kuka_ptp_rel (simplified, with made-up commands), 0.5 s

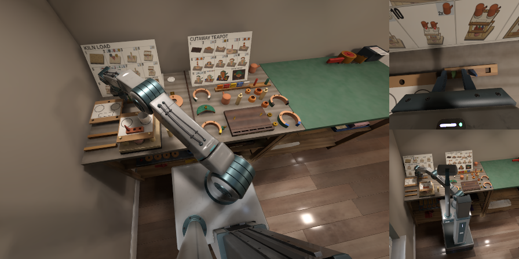R joints -41 65 -1 45 -12 57 46, 664 453 876, 30 0 -95, -1 -100 0, 35. Torso joints 497. Base. Camera -9 139 1493, 51 -9 -86, -17 -99 0

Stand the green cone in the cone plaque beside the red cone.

PTP_REL {A1 -0.01, A2 0.60, A3 -0.04, A4 -0.52, A5 -0.03, A6 -0.04, A7 0.02}
GRIP(7.1)
